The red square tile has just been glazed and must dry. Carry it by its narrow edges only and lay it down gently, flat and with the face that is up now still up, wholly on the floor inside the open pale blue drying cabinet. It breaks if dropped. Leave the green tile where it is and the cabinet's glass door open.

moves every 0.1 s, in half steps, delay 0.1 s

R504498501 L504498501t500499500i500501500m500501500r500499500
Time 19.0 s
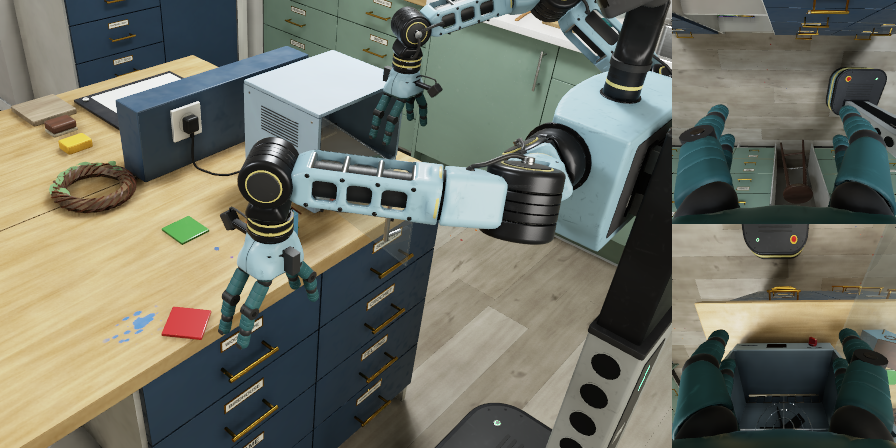C535 R546664584500600500432500427112t519434631i519566631m481566631r481434631e620592598 L487657427500600500568500573112t519566631i519434631m481434631r481566631e564605422

R509498504 L497504505504498501500t500488500i500512500m500512500r500488500
R520496512 L487514514512496503500t500488500i500512500m500512500r500488500
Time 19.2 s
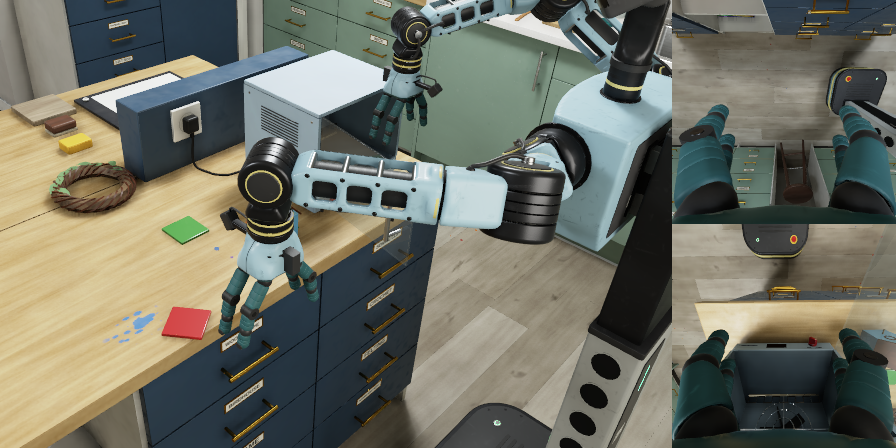C535 R546664584500600500432500427112t519434631i519566631m481566631r481434631e620592598 L487657427500600500568500573112t519565631i519435631m481435631r481565631e564605422

R533494526 L472530525523494507500i500508500m500508500r500492500
R550488542 L459544536536488514500t500491501i500515502m500515502r500485502
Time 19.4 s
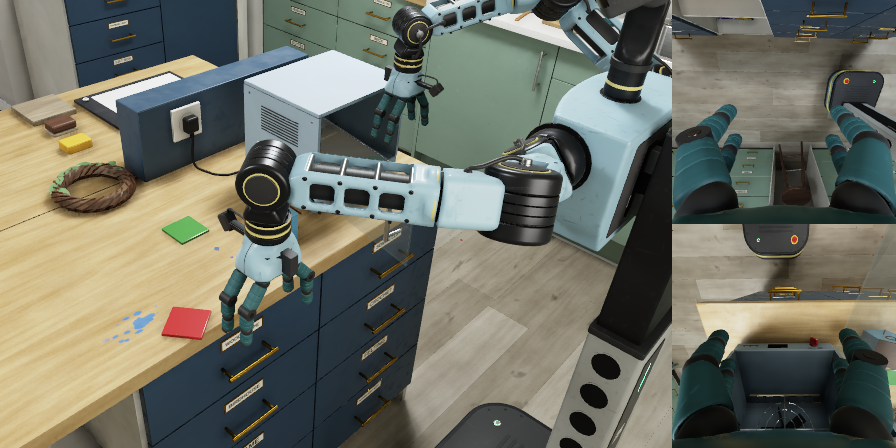C535 R547663584500600500432500427112t519434631i519566631m481566631r481434631e620592598 L486659428500600503567498574095t519555631i519444631m481444631r481556631e563606422

R563484559 L446556550546484526500t500498500i500503500m500503500r500497500
R574478575 L436562562550480542500t500488501i500519501m500519501r500481501
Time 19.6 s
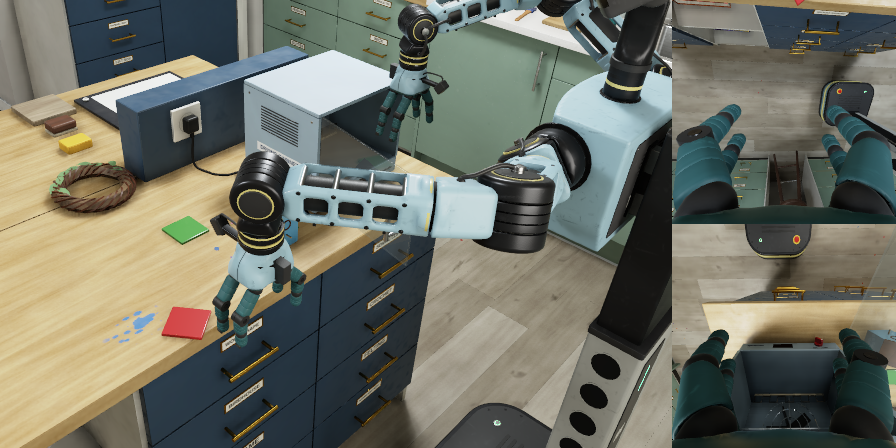C535 R550663588500600500432500427112t519434631i519566631m481566631r481434631e623590601 L482662431496599512565493575085t519551632i519450632m481450632r481550632e562608422

R576478586 L424566576549480556500t500500499i500499499m500499499r500501499
R568476590498498498500 L418568587547478565500t500504500i500495499m500495499r500505499
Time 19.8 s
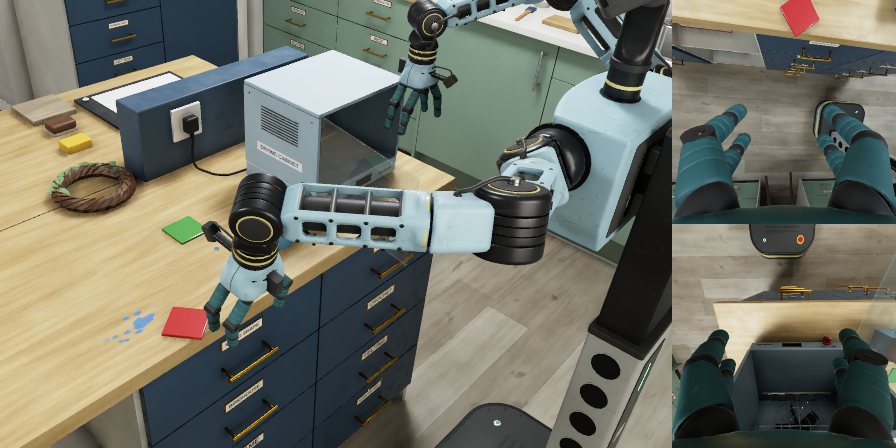C535 R556661593500600500432500427112t519434631i519566631m481566631r481434631e629588604 L477668436485596525562489578074t519546632i519456633m481456633r481544633e562612421

R555480586 L420566587544476569500t500507499
R543484577497498495500 L432558579540472570500i500494499m500494499r500506499
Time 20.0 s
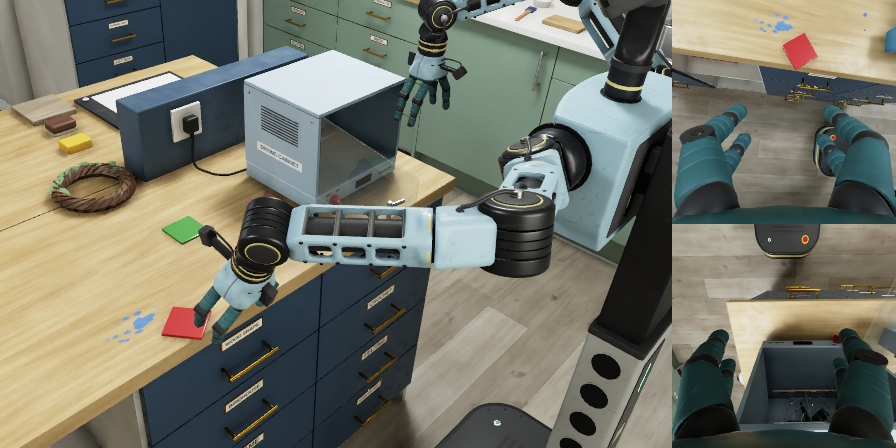C535 R561659600500600500432499427112t519434631i519566631m481566631r481434631e635587609 L470673443468588535560490580083t519551632i519451632m481451632r481549632e563615419

R532488562 L446548568538468570500
R525490546 L462538561535466567500
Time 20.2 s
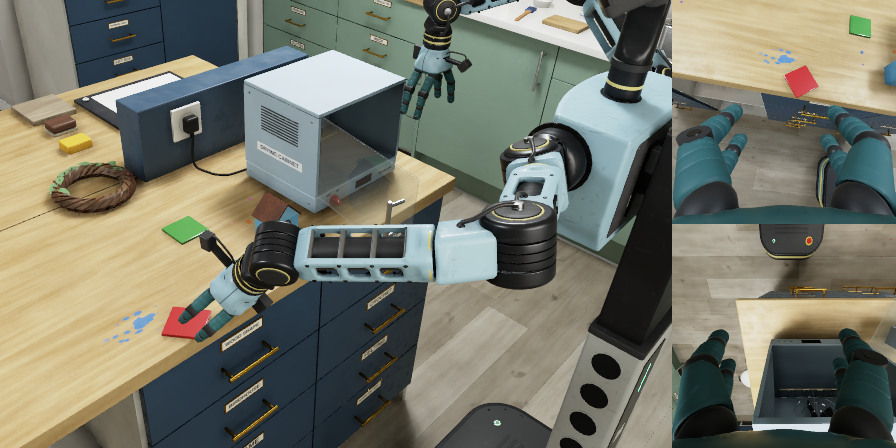C535 R564658606501600499432499426112t519434631i519566631m481566631r481434631e638587612 L463678449451577541556492583088t519553631i519448632m481448632r481552632e565619418

R516492528 L470530561530466562500
R511496515 L471528567523466554500
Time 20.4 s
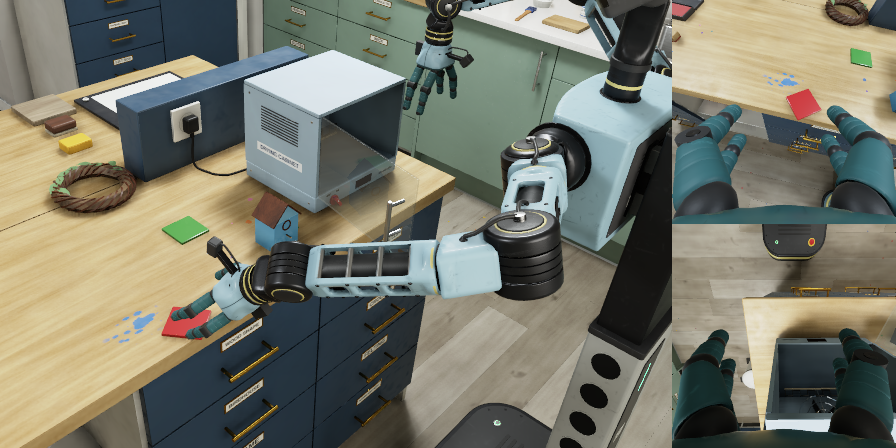C535 R566658610501600498432500426112t519434631i519566631m481566631r481434631e640587613 L460680454435563542549493587089t519553631i519448631m481448631r481552631e567621417

L464530580517468547500
L458540591512466539500
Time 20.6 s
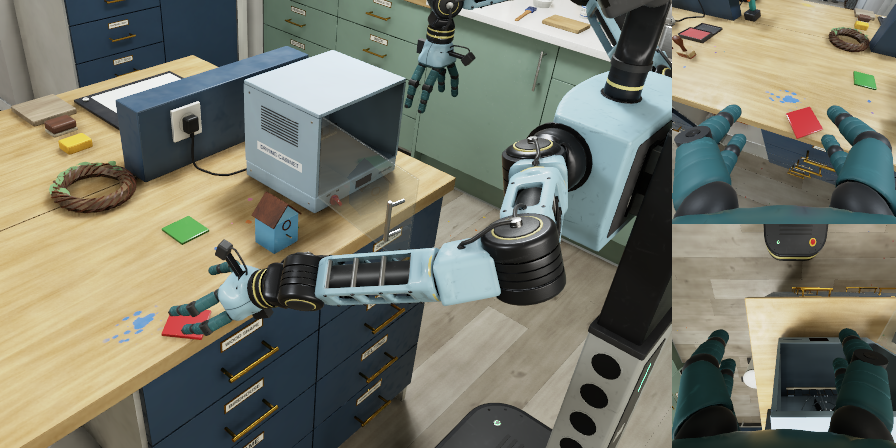C535 R567657611501600498432500426112t519434631i519566631m481566631r481434631e641587614 L457682459423551539542494590089t519553631i519447631m481448631r481553631e567623417

R502500502 L452552598507466536500e381504560
L452566600501462531500e382550565
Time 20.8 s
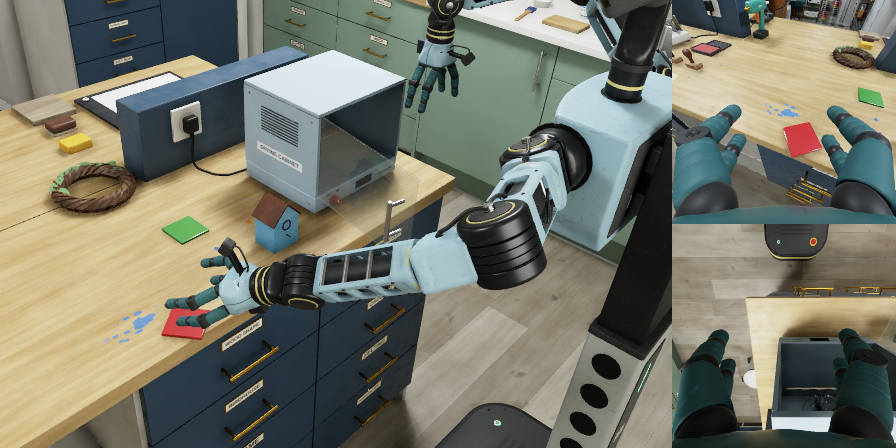C535 R567657611502600499432500426112t519434631i519566631m481566631r481434631e641587614 L453684466416541535536495593089t519553631i519447631m481447631r481553631e560620420

L458574589498462526500
L467574575495464522500
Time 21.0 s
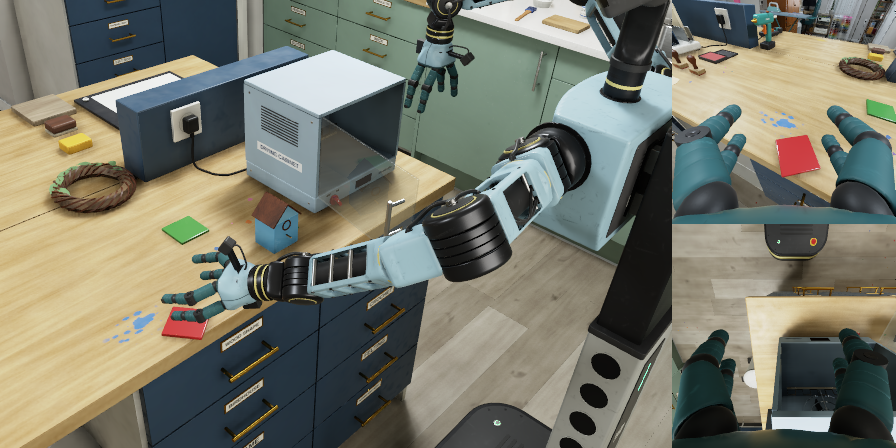C535 R566657611502600499432500426112t519434631i519566631m481566631r481434631e641587614 L448689474410533527527496596089t519553631i519447631m481447631r481553631e551622425

L480568555496472518500
L490554537497480512500
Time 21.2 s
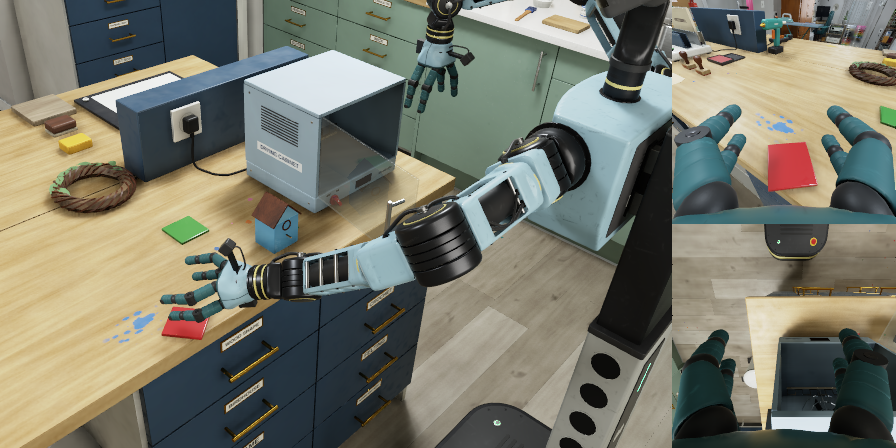C535 R566657611502600499433500426112t519434631i519566631m481566631r481434631e641587614 L445695479406528518519499598089t519553631i519447631m481447631r481553631e543628430

L498538520498488508500
hold
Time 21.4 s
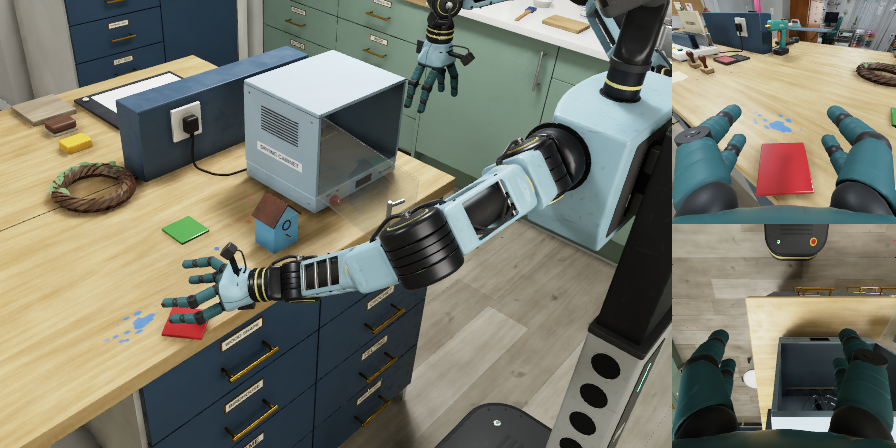C535 R566657611502600499432500426112t519434631i519566631m481566631r481434631e641587614 L444699482404526513513500599089t519553631i519447631m481447631r481553631e539634434

L503508505
hold
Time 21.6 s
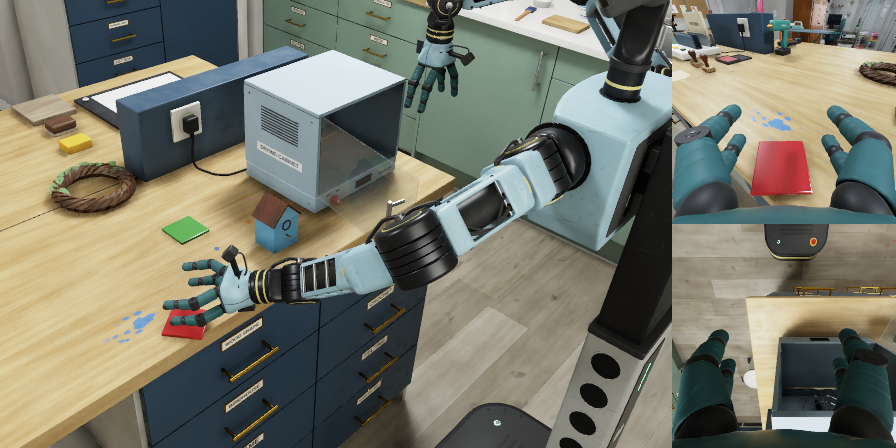C535 R566657611502600499432500426112t519434631i519566631m481566631r481434631e641587614 L444701483404524512512500599089t519553631i519447631m481447631r481553631e537636436

hold
hold
hold
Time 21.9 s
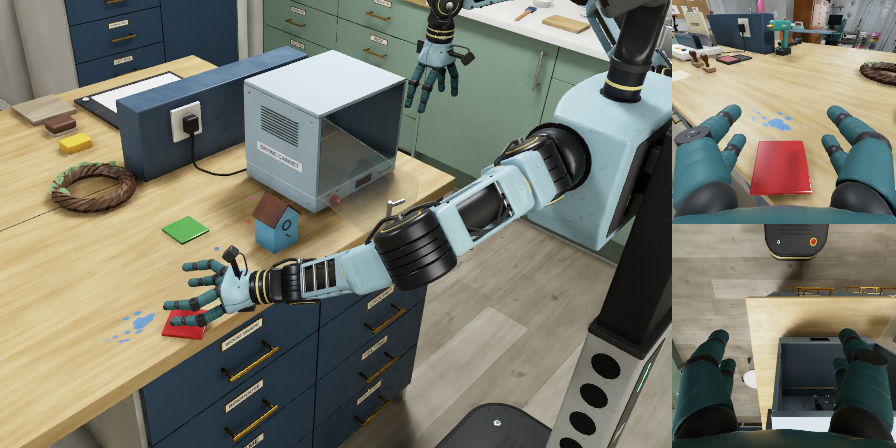C535 R566657611502600499432500426112t519434631i519566631m481566631r481434631e641587614 L444701483404524511512500599089t519553631i519447631m481447631r481553631e537636436

hold
R506498499 L504496499
L506496499
hold
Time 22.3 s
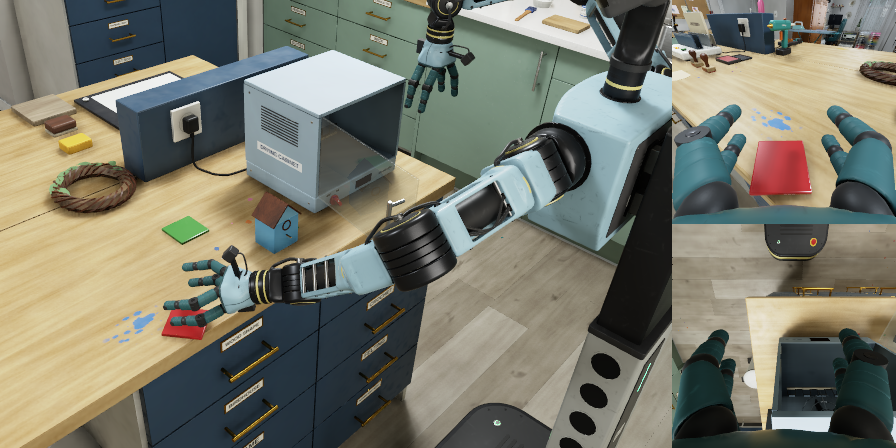C535 R567657611502600499432500426112t519434631i519566631m481566631r481434631e641587614 L444701483404524511512500599089t519553631i519447631m481447631r481553631e537636436

hold
hold
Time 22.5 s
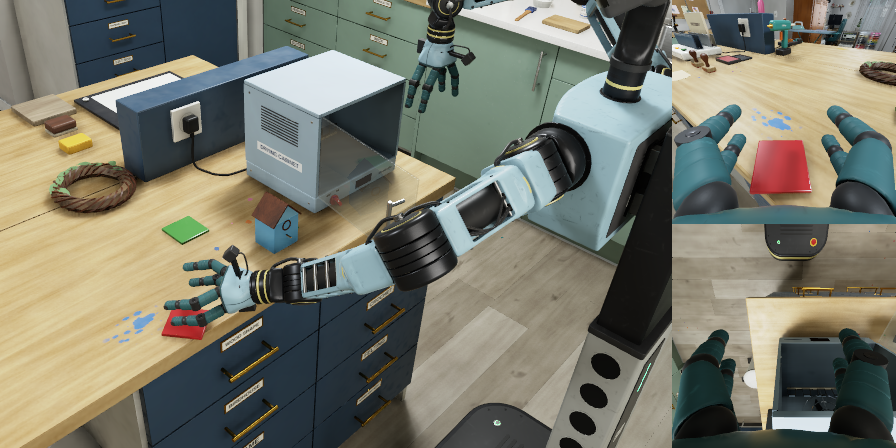C535 R567657611502600499432500426112t519434631i519566631m481566631r481434631e641587614 L444701483404524511512500599089t519553631i519447631m481447631r481553631e537636436

hold
L502500500
L502504500
L504508499
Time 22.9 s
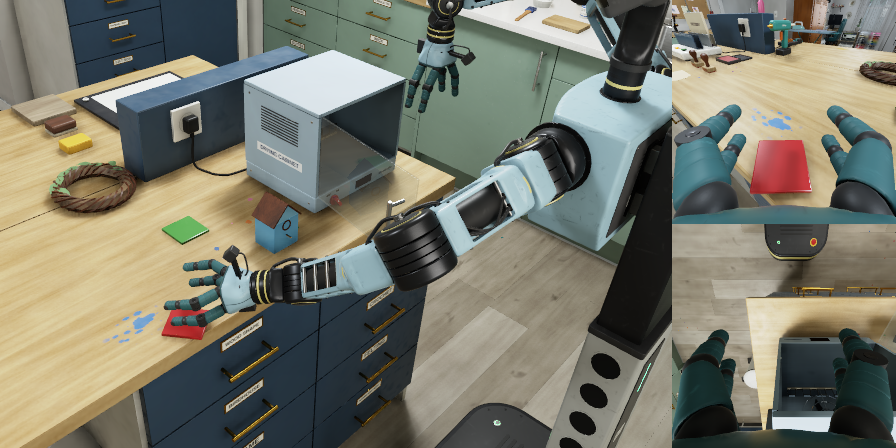C535 R567657611502600499432500426112t519434631i519566631m481566631r481434631e641587614 L444701483404524511512500599089t519553631i519447631m481447631r481553631e537636436

L504510499
L504512499
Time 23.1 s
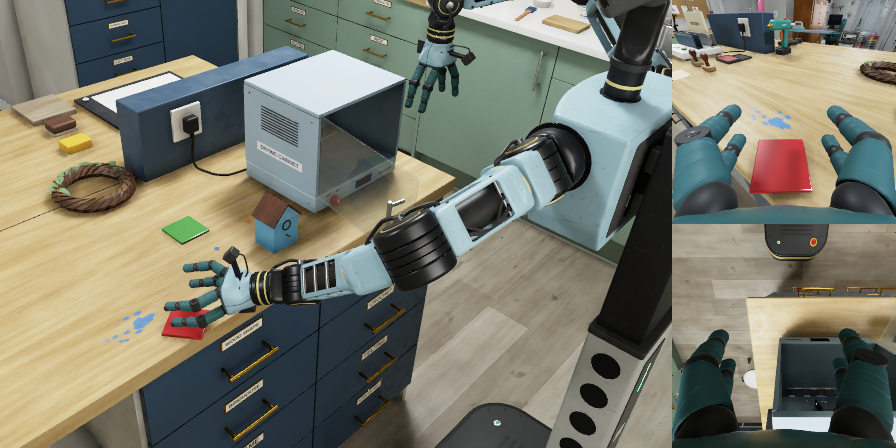C535 R567657611502600499432500426112t519434631i519566631m481566631r481434631e641587614 L444702483404524511512500599089t519553631i519447631m481447631r481553631e537636436

L504512499500498500500
L504512499
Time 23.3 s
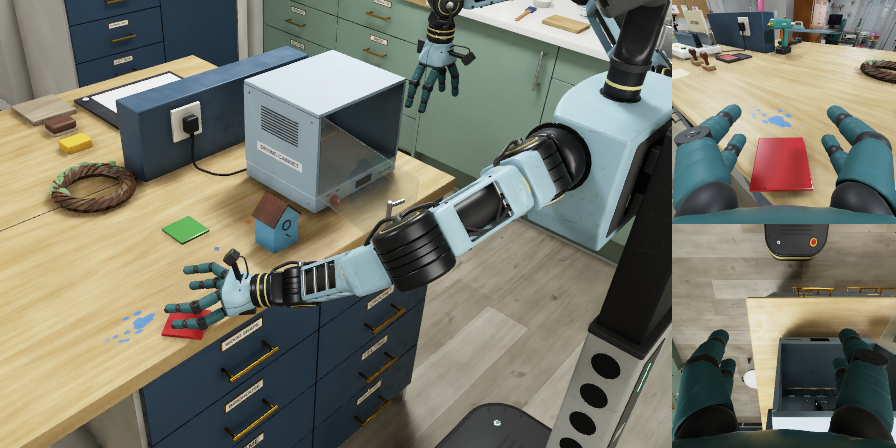C535 R567657611502600499432500426112t519434631i519566631m481566631r481434631e641587614 L444703483404524511512500599089t519553631i519447631m481447631r481553631e537637436

L505512497
L503512497
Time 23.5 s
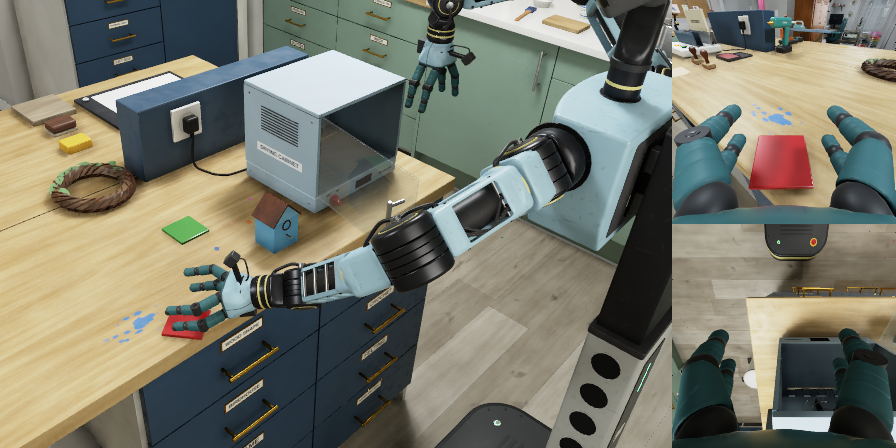C535 R567657611502600499432500426112t519434631i519566631m481566631r481434631e641587614 L445704482404524511511500599089t519553631i519447631m481447631r481553631e536637437

L503512497
L502512498500498502500
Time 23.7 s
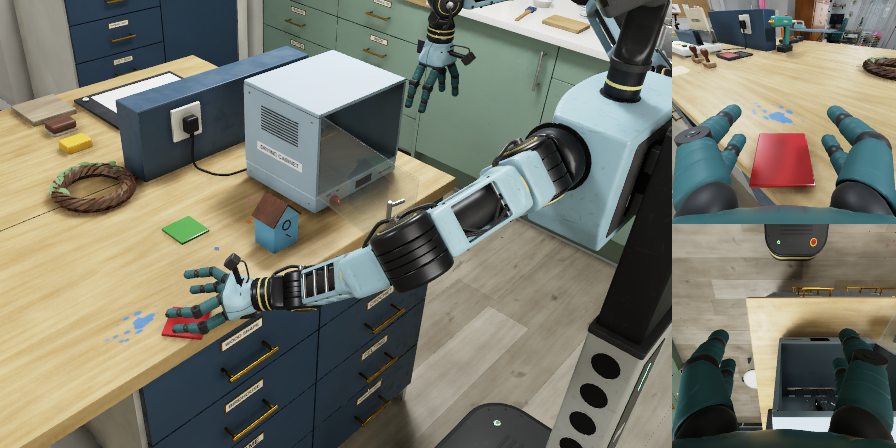C535 R567657611502600499432500426112t519434631i519566631m481566631r481434631e641587614 L445705482404524510511500599089t519553631i519447631m481447631r481553631e536638437

L504512499
L504512499
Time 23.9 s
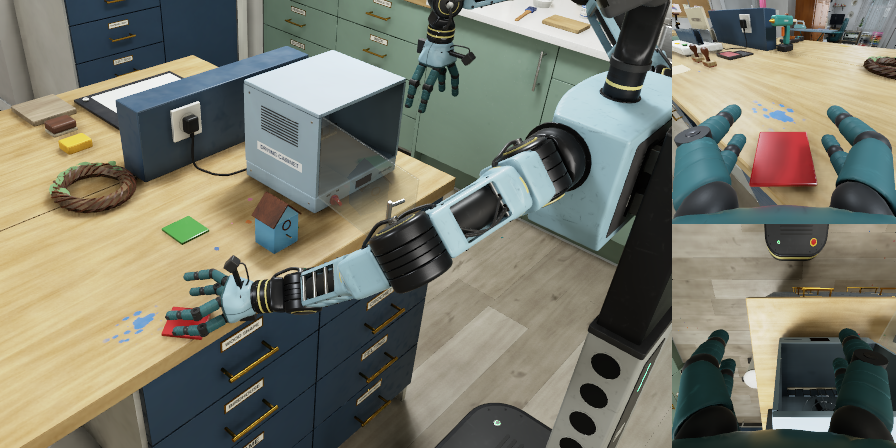C535 R567657611502600499432500426112t519434631i519566631m481566631r481434631e641587614 L445707482403524510510500599089t519553631i519447631m481447631r481553631e536638438

L504512499
L504512499
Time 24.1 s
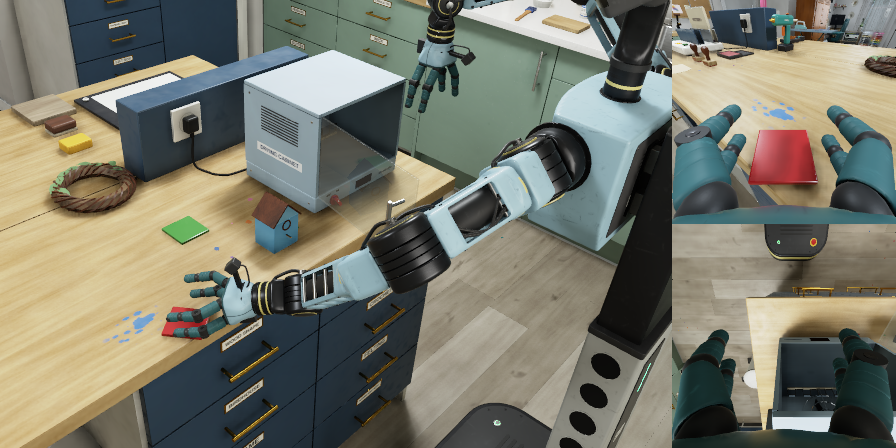C535 R567657611502600499432500426112t519434631i519566631m481566631r481434631e641587614 L445708482403524510510500599089t519553631i519447631m481447631r481553631e535639438

L504512499
L502512500
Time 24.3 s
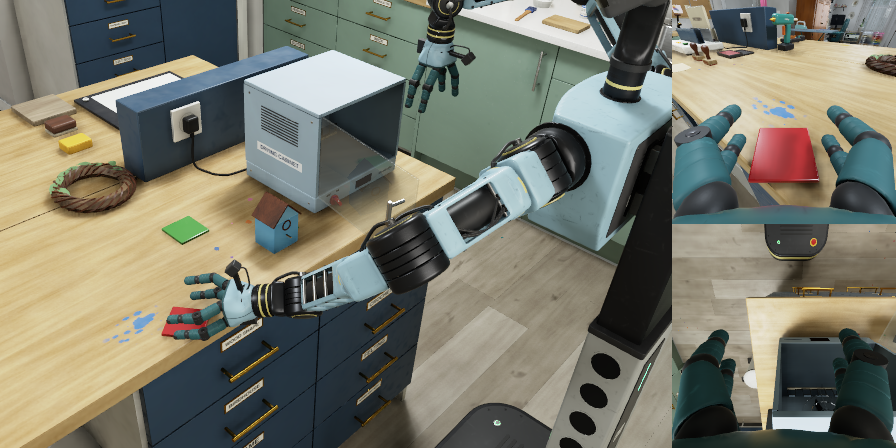C535 R567657611502600499432500426112t519434631i519566631m481566631r481434631e641587614 L445709482403524510510500599089t519553631i519447631m481447631r481553631e535640439

L502512500
L502512500
